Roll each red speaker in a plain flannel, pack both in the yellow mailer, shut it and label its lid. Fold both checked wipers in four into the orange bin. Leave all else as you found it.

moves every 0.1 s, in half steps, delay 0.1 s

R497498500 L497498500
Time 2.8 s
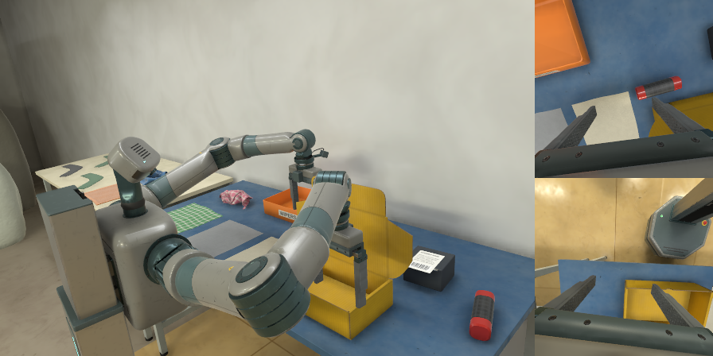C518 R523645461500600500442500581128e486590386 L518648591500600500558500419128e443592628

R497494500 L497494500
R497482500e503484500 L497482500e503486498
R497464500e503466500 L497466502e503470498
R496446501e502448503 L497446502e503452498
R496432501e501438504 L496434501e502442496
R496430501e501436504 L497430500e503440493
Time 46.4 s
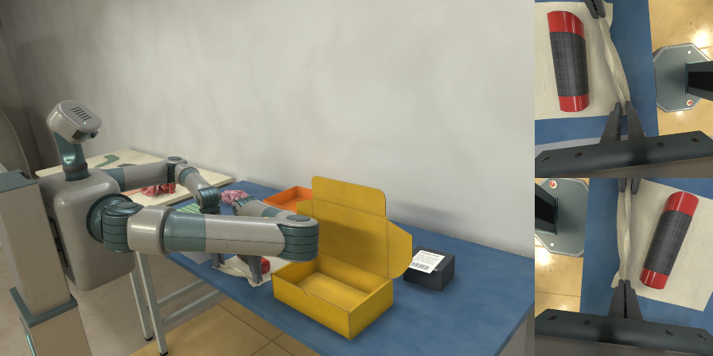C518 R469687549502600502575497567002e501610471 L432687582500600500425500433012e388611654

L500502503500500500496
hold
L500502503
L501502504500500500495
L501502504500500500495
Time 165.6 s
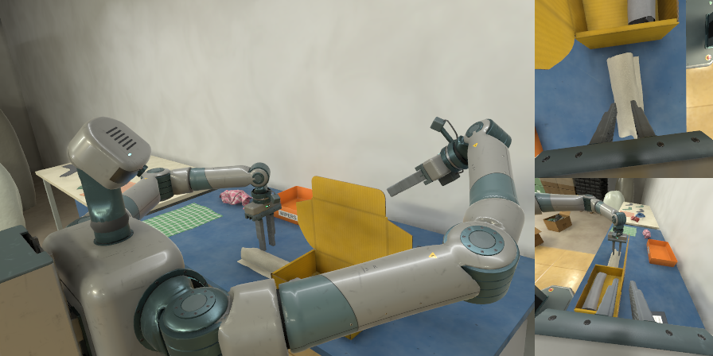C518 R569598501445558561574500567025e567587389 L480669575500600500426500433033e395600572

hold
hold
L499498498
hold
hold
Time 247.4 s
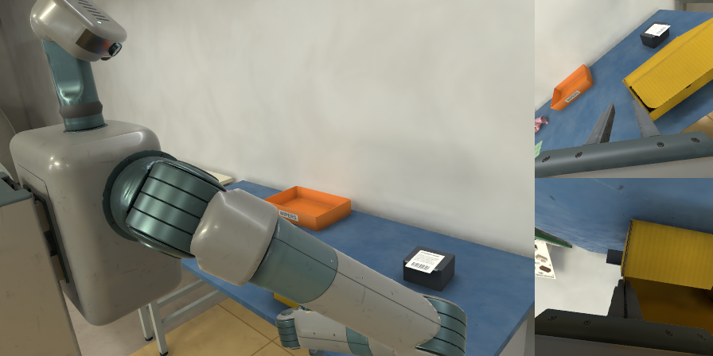C518 R543659484572516568431502572002e546612382 L479639531557566549532538413048e392584566

L504464502499524540507
L508470497498528536500
L511472495497530534506
L519474489497532534500
L524474485497534534507
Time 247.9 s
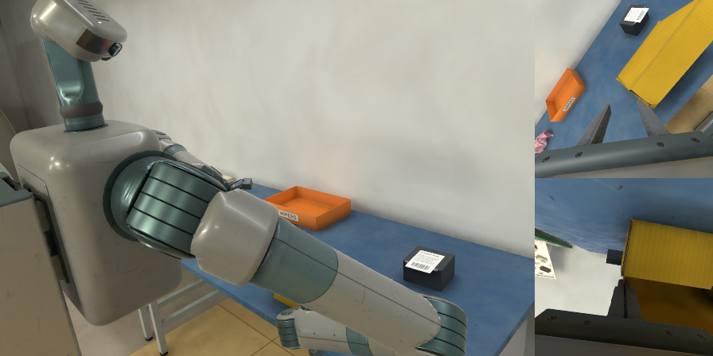C518 R543659484572516568431502572002e546612382 L480633531546580539505542409061e397567570

L528476480496534532500
L531478478496534532506e547434496
L533480474498534531500
L535482470498534531505
L536486467498534531500
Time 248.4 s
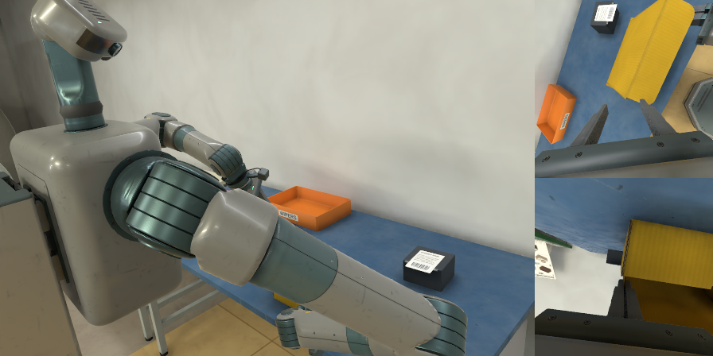C518 R543659484572516568431501572002e546612382 L487629528535590527474537411079e405554570

L538488463496534532503
L541492458495534531500
L546498450494532529500
L558506437491530526500
L569516421489530523503
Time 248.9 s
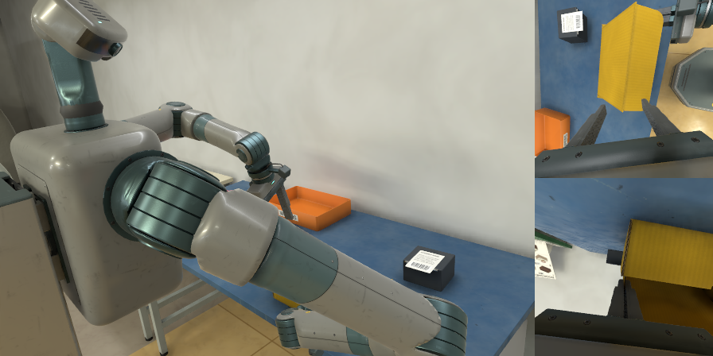C518 R543659484572516568431501572002e546612382 L495627520519597517447525419082e419547566

L573526413488528521500
L567534418488528521506e599522442
L549540441490524517500e576526451
L526546464494518512507e547528469
Re506494501 L508548484496510505500e521532485
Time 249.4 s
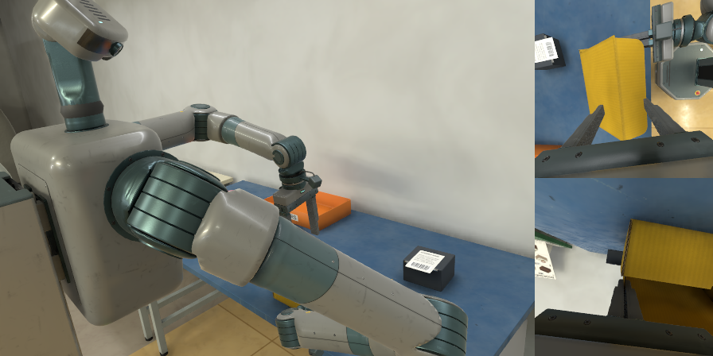C518 R543659484572516568431501572002e546612382 L509634506507600507430510429098e440549556

L501546494
L499528498
L497516500
L497504500500500500500
hold
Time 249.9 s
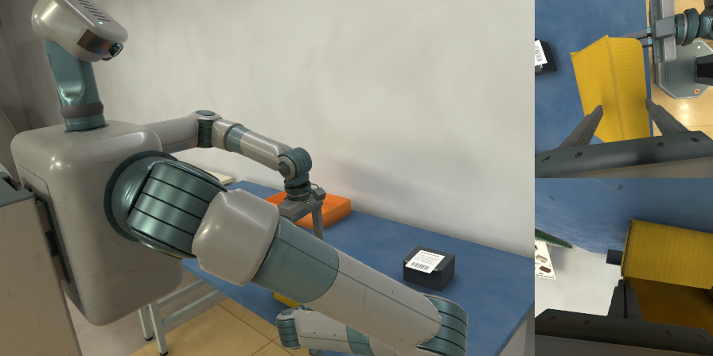C518 R543659484572516568431501572002e547612382 L510641504506600505428508431098e442554554

hold
hold
L497502500502500499496
L497506500502500496493
L496514498504500495493
